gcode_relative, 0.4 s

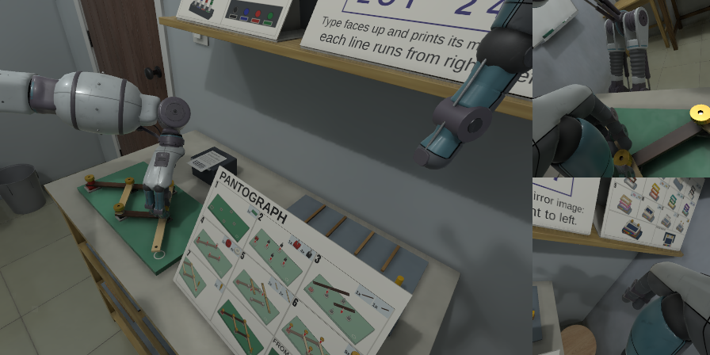R 591 -99 521, 0 -1 -100, 87 -50 0, 119, tips 21 -14 152, 30 130 154, 6 130 155. L 460 506 66, -2 0 -100, 57 82 -1, 20, tips 21 -37 153, 34 -77 154, 9 -78 154. Base. Camera 334 -136 609, 48 66 -58, 83 -56 6

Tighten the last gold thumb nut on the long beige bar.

T2 G91 G1 X-0.6 Y0.2 Z-0.2 A-1.3 B0.6 C43.2 S26.4
T2 M100 (thumb) 0.9 3.7 0.4
T2 M100 (index) 0.2 -3.6 0.2
T2 M100 (middle) 0.0 -3.6 0.3
